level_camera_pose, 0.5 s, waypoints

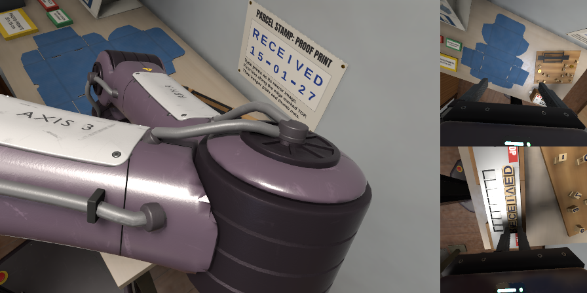R -117 547 296, 0 100 0, 79 0 62, 15. L -225 239 747, 0 100 0, 82 0 -57, 110. Base. Camera 635, 7 79 61, 100 -8 0
R471637324500600500579500562015 L444560437500600500582500443110 B500500500

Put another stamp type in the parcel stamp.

R471637324500600500579500562025
